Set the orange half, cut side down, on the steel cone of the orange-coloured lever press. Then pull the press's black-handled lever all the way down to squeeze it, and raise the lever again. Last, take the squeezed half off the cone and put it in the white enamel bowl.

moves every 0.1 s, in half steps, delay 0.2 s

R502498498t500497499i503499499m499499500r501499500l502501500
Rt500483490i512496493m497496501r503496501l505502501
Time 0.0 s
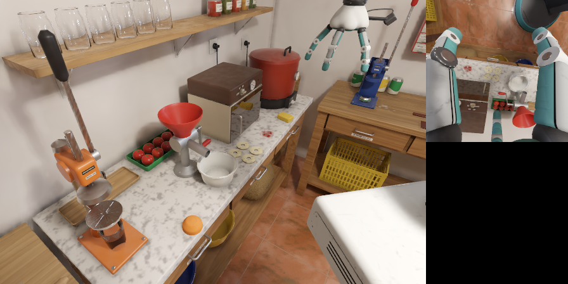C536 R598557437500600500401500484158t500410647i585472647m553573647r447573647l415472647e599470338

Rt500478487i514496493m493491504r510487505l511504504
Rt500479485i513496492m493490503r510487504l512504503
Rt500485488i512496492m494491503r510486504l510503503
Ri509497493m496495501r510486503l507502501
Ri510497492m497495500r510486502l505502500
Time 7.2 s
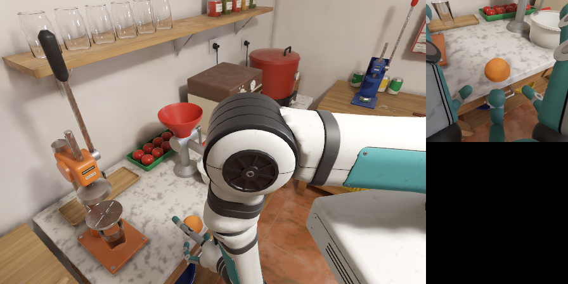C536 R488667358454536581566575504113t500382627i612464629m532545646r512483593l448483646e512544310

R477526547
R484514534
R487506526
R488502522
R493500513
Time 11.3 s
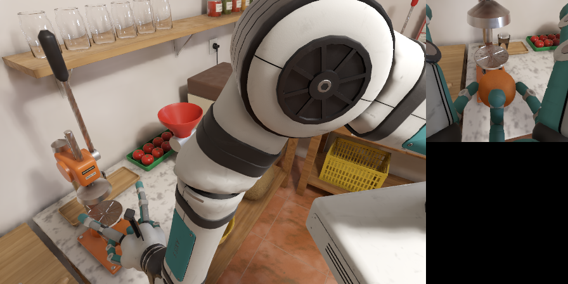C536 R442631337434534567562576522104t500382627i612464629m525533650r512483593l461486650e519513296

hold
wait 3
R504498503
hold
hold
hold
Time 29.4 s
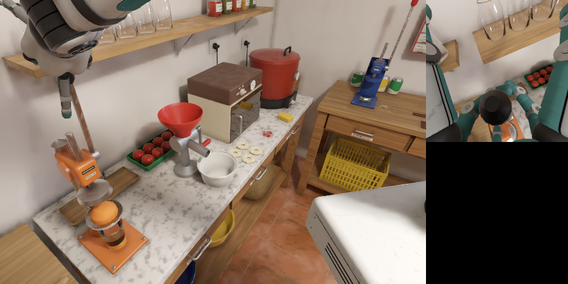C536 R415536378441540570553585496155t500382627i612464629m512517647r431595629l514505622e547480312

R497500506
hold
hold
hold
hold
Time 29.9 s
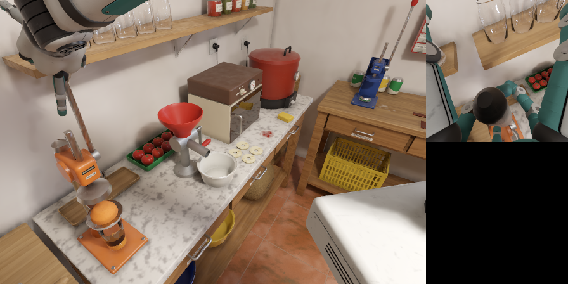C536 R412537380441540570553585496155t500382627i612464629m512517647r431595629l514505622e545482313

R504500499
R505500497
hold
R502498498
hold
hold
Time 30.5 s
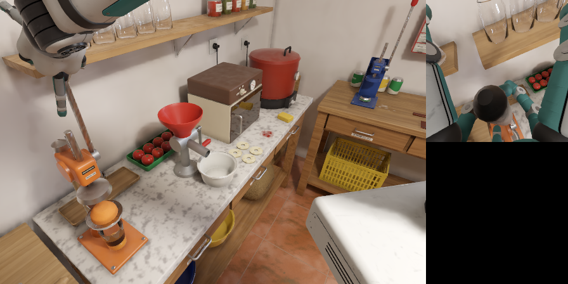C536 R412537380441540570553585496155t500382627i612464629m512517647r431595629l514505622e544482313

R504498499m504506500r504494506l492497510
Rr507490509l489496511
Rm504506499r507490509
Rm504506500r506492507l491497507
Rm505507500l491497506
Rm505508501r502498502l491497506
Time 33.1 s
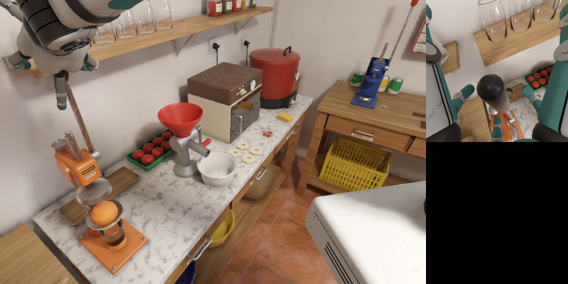C536 R418534373441540570553585496158t500382627i612464629m532544646r440583640l450484647e552476309

R537558446505496497500
R523584462505496497500
R515596472505494495500
R513598474507494495500
R515598472507494495500
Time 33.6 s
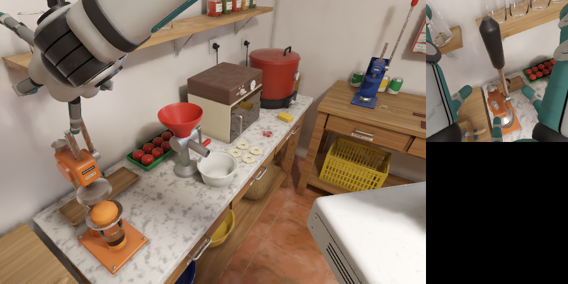C536 R428547359440539570555584501158t500382627i612464629m532544646r440583640l448483647e555474305

R515598474505494495500
R515596474505494495500
R513598476507494495500
R512598478505494497500
R512600478505494497500
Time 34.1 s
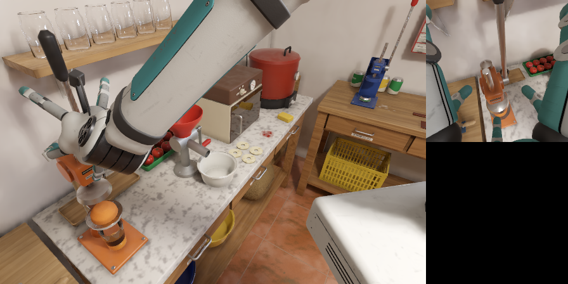C536 R430574352437538568559581509158t500382627i612464629m532544646r440583640l448483647e544482303

R512598478505494497500
R512598478505496497500
R512598482505496497500
R512598482505496497500
R512598482505496497500
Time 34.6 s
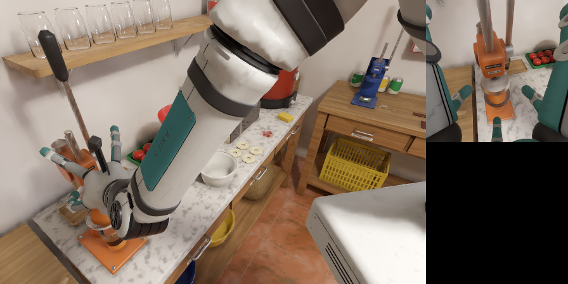C536 R433601346436537567561578516158t500382627i612464629m532544646r440583640l448483647e530495302

R511596484503496496500
R508584487502496498500
R508566489502496498500
R505540493
R505516497
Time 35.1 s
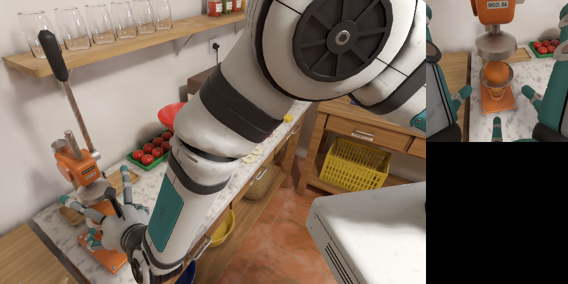C536 R435626342434536566562576521158t500382627i612464629m532544646r440583640l448483647e519512300

hold
hold
hold
hold
R500498502
hold
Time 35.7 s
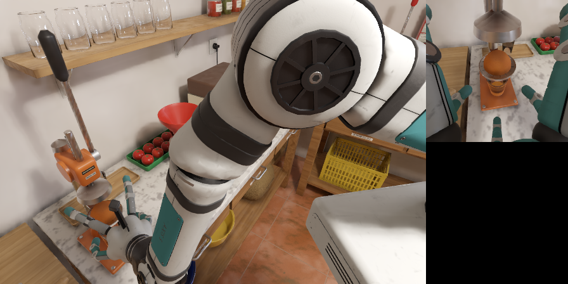C536 R435630341434536566562575521158t500382627i612464629m532544646r440583640l448483647e519514300

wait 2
Rr508489506
Rr509488507
Rr509487507
Rr509487506
Rr510486505
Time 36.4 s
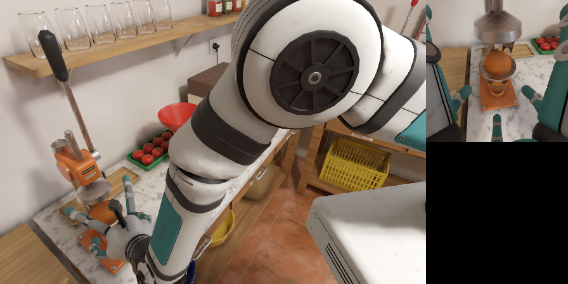C536 R435630341434536566562575521158t500382627i612464629m532544646r446574646l448483647e518514300

Rr510486504
Rr510486503
Rr510486502
Rr510486501
Rr510486500
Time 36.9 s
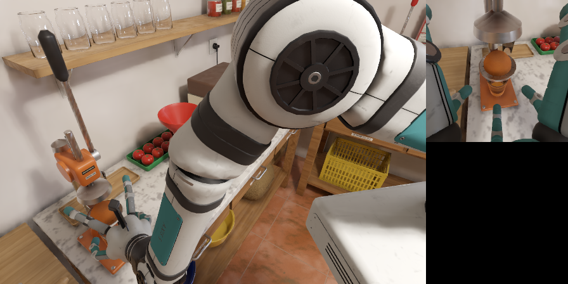C536 R435630341434536566562575521145t500382627i612464629m532544646r460555652l448483647e518514300

Rr510486499
Rr510487498
Rr510487498
Rr509487497
Rr509487496
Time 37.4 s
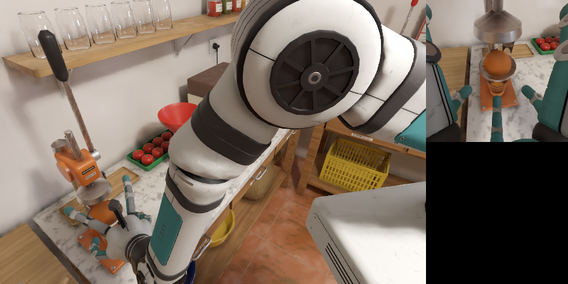C536 R435630341434536566562575521128t500382627i612464629m532544646r475535651l448483647e518514300

Rr509487495
Rr509488494
Rr509488493
Rr508488493
Rr508489492
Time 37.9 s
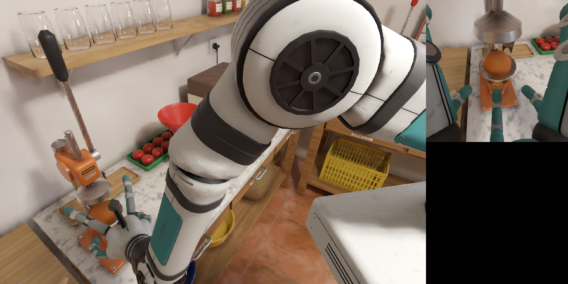C536 R435630341434536566562575521113t500382627i612464629m532544646r488516645l448483647e518514300

Rr508489491
Rr508490491
Rr507490490
Rr507491490
Rr506491489
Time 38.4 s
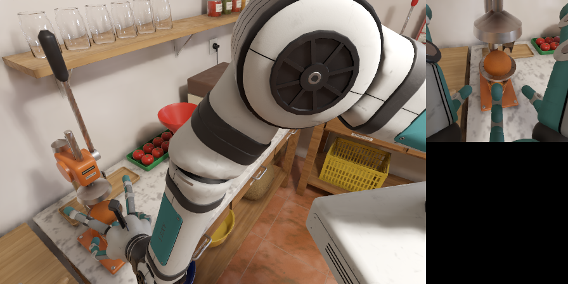C536 R435630341434536566562575521099t500382627i612464629m532544646r500500633l448483647e518514300

Rr506492489
Rr505492488
Rr505493488
R499498504r505494488
R487502516r504495489
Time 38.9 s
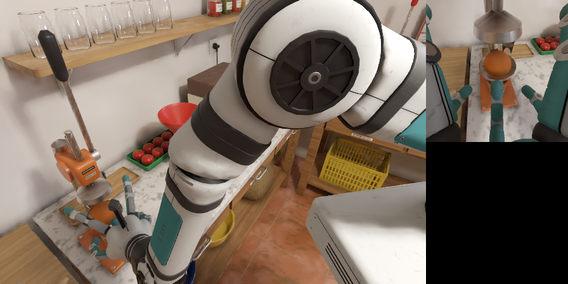C536 R435630341434536566562575521108t500382627i612464629m532544646r508489619l448483647e518514300

R472506531r502497491
R462510542r501499493
R459510545r500500494
R469508537r500500495
R477504526r500500495
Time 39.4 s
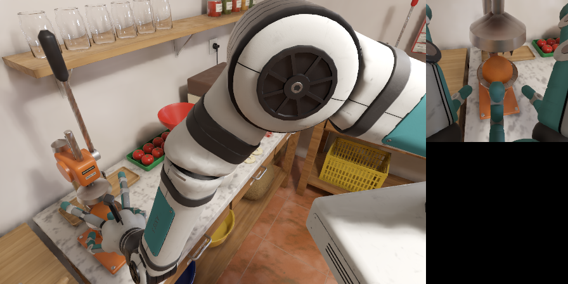C536 R428632348434536566562575521114t500382627i612464629m532544646r513482603l448483647e516520305

R482502521r500500495
R485500517r500501495
R492500509r499501496
hold
hold
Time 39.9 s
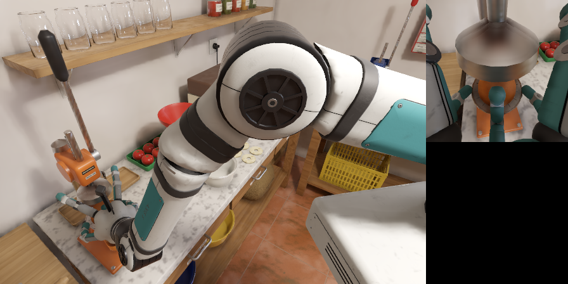C536 R421634355434536566562575521114t500382627i612464629m532544646r513483595l448483647e515523308

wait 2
Rm493491500l510503500
R502498500m496495503l507502503
Rm496495503l507502503
Rm496494502l507503502
Rm494492500l510504500
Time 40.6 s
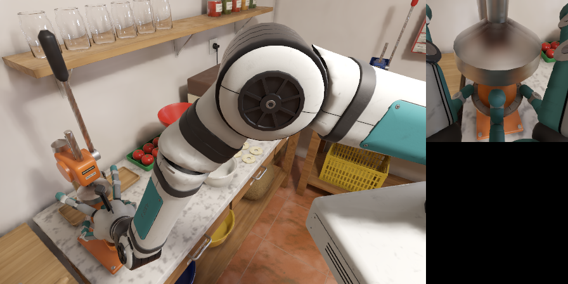C536 R421634355434536566562575521109t500382627i612464629m528539648r512483593l454485648e515524309

Rm493491499l511504499
Rm493491499l512504499
Rm493490499l513505498
Rm493491498l512505497
Rm492491498l510505497
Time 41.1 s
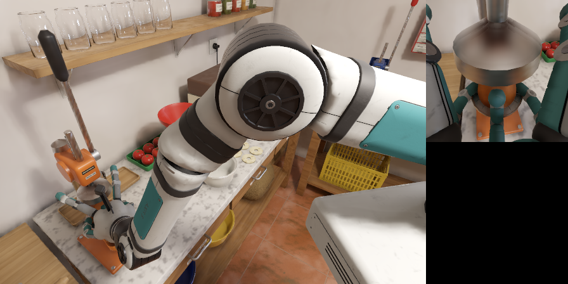C536 R421634355434536566562575521105t500382627i612464629m526534650r512483593l461486650e515524309

hold
hold
R510486492
R519476483
R537480466
R554490451
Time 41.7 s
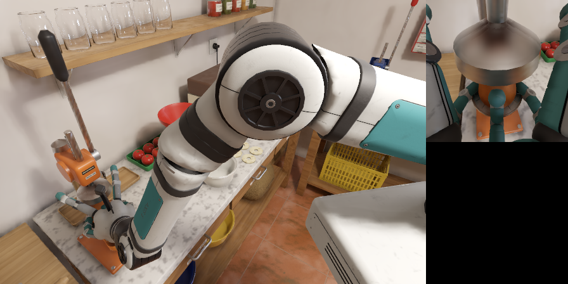C536 R422633355434536566562575521105t500382627i612464629m526533650r512483593l462486650e516522308

R567494445500502500500
R577496457498504500500
R584500495492506499500
R585506536486510497500
R579508568485514495500
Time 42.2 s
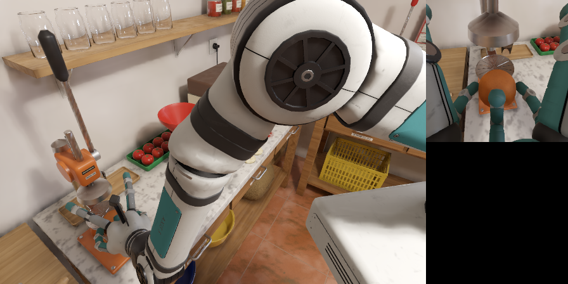C536 R439630343435537566563576519105t500382627i612464629m526533650r512483593l461486650e520512302

R570508580485514495500
R568508582485512495500
R568508582485512495500
R568506582485514495500
R570508582484514497500
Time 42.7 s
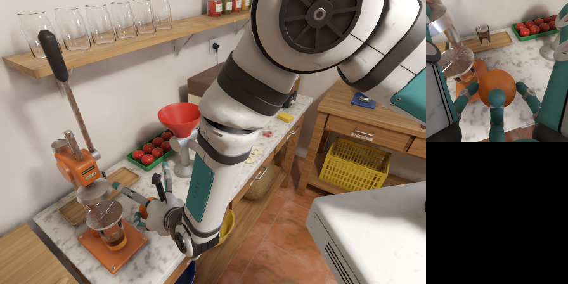C536 R459633362444549566567574501105t500382627i612464629m526533650r512483593l461486650e525505316

R568506580484514497500
R568508580483514495500
R566506582485514495500
R568506580485512495500
R568506580484512497500
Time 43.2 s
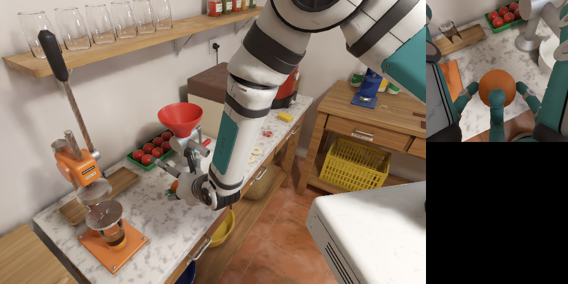C536 R477636385454561564568571481105t500382627i612464629m526533650r512483593l462486650e534500333

R568506580484514497500
R568508580485514495500
R568506580485512495500
R568506580484512497500
R567506578484512497500
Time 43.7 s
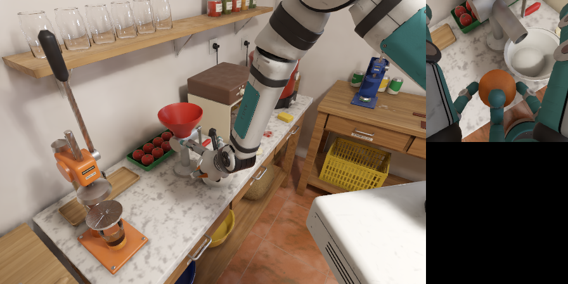C536 R495640407464572559568564463105t500382627i612464629m526533650r512483593l462486650e546498348

R557506568487512495500
R545502551491510496500
R525500527
hold
R503496496500500500500
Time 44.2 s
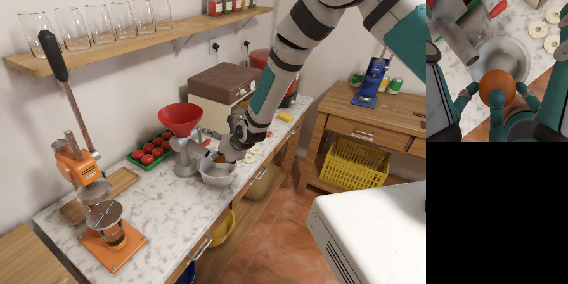C536 R509642424472580553565557450105t500382627i612464629m526533650r512483593l462486650e554499356

R503496496
hold
hold
hold
hold
hold
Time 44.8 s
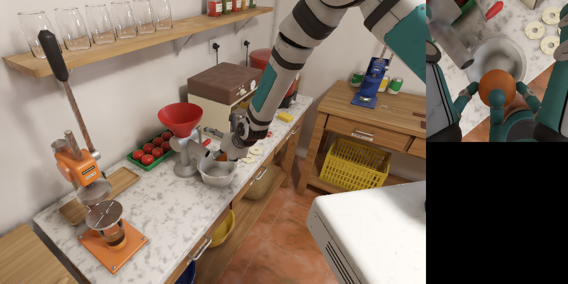C536 R510642425472580553565556449105t500382627i612464629m526533650r512483593l462486650e555499357

R503498496
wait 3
Rt500506505i495502504
Rt500521516i487504510
Rt500522515i486504510
R502496498t500525513i486504509
Rt500529510i485505508
Rt500530508i485505507
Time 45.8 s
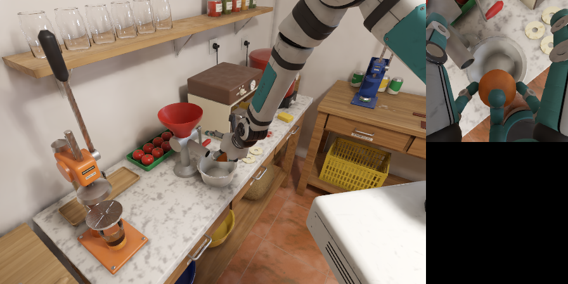C536 R510642425472580553565556449094t500398640i602467637m526533650r512483593l462486650e555499357

Rt500530505i485505506
Rt500528501i485505505
Rt500522499i484505505
Rt500517497i484505504
hold
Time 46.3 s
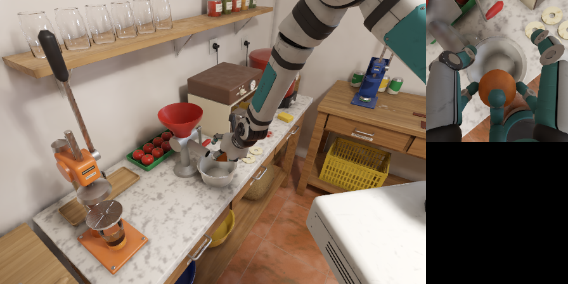C536 R510642425472580553565556449062t500445651i579474647m526533650r512483593l462486650e555499357

hold
hold
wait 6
Rt500503498i490504500
Ri484505500
Ri484505500
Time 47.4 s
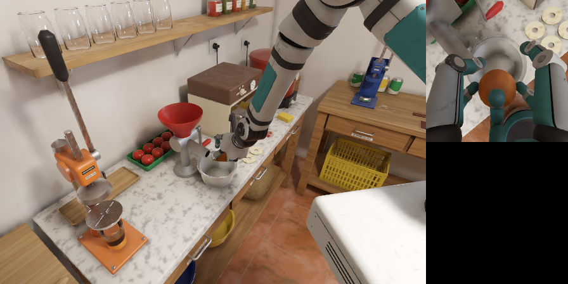C536 R510642425472580553565556449054t500458648i565479651m526533650r512483593l462486650e555499357

Ri485505499
Ri488504499
Ri491503498
Ri494502497
hold
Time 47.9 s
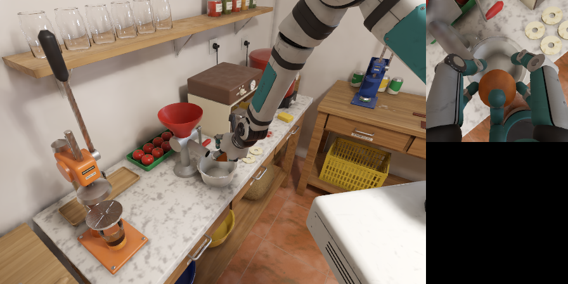C536 R510642425472580553565556449052t500461647i543486650m526533650r512483593l462486650e555499357

hold
R494516511500502502500
R485538526
R479554537500502502500
R476558542500502502500
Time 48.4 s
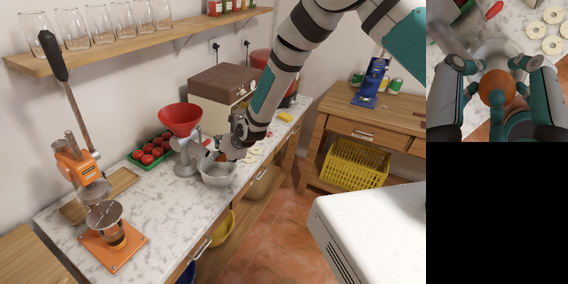C536 R508646428472580553564557448052t500461646i539487647m526533650r512483593l462486650e553504359

R476558540
R479552537
R483540527
R488528520
R491522517
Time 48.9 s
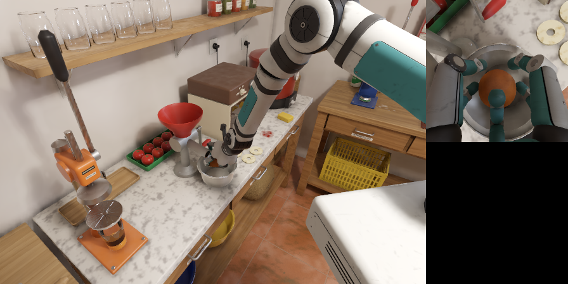C536 R502661438472580553563557447052t500461646i539487647m526533650r512483593l462486650e549521366

R493518513
R497510507
hold
hold
hold
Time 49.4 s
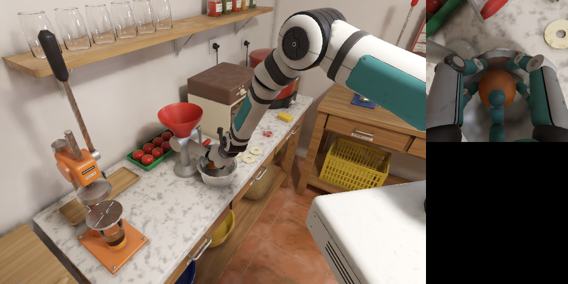C536 R499666442472580553563557448052t500461646i539487647m526533650r512483593l462486650e548527368

hold
Ri498501500m503505500l492498500
Rm506508500l489497500
Rm507509500l489496500
Rm504505499l493498499
Rm500501498l499500498
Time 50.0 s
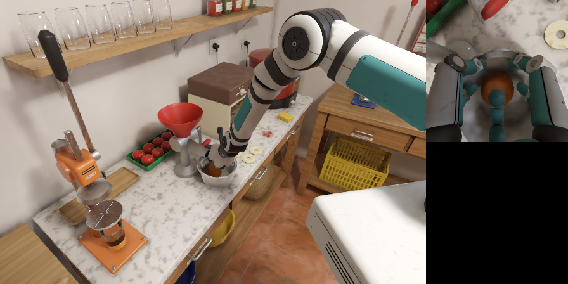C536 R499666442472580553563557448056t500461646i537488647m530539650r512483593l453484650e548527368

Rm498499498l499500498
Rm498499498l499500498
Rm497500498l500501498
Rm497500498l501501498
Rm499501498l501501499
Rm502502500l501500501
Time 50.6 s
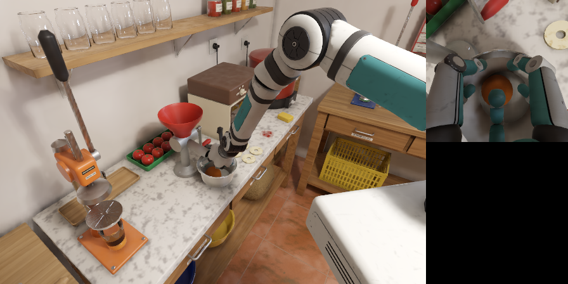C536 R499666442472580553563557448054t500461646i537488647m527538647r512483593l454485646e548527368

Rm505503502l500499502
R505496497m506502502l501499502
R510482488m505501502l501499502
R517466477m504500502l500500502
R523450466m500500501l499500500
R528440458m497500499l499500499
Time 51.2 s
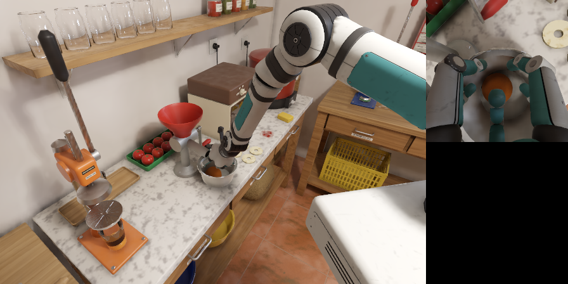C536 R501662439472580553563557448058t500461646i537488647m532540649r512483593l455484649e549522367

R534430451l499500498
R534424447m498500498
R531434455m499500498
R525452466
R514474482
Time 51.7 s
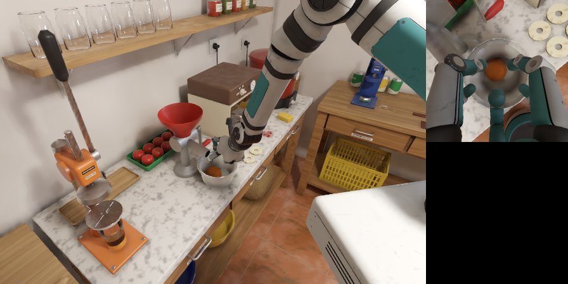C536 R509645427472580553563557448056t500461646i537488647m529539647r512483593l454484647e554503359

hold
hold
R502498498
hold
hold
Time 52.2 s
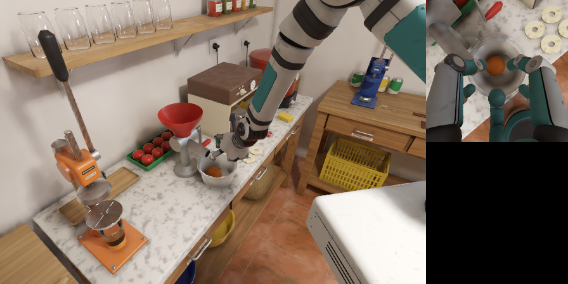C536 R510642425472580553563557448056t500461646i537488647m529539647r512483593l454484647e555499357

R503496496
hold
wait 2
R501484486
R499470473
R497456461
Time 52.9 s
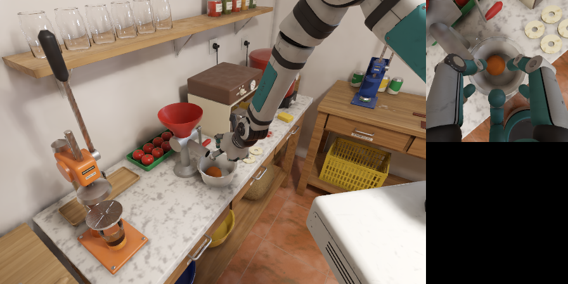C536 R510641424472580553563557448056t500461646i537488647m529539647r512483593l454484647e555498356

R496450457
R497454461
R499468471
R501482486
hold
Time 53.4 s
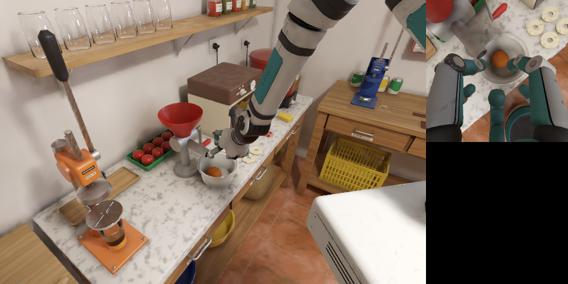C536 R509631415472580553563557448056t500461646i537488647m529539647r512483593l454484647e557489348

R502498498
hold
hold
hold
hold
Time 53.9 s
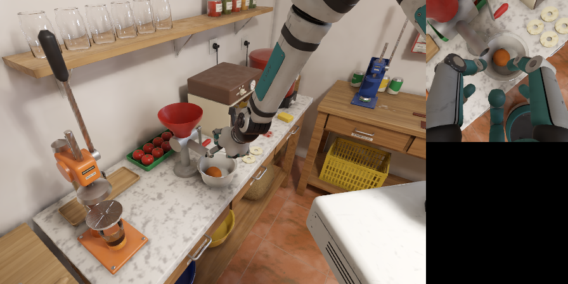C536 R509629414472580553563557448056t500461646i537488647m529539647r512483593l454484647e558488346

hold
hold
hold
hold
hold
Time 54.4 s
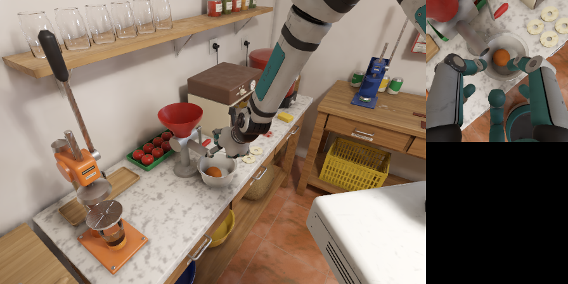C536 R509629414472580553563557448056t500461646i537488647m529539647r512483593l454484647e558488346

done
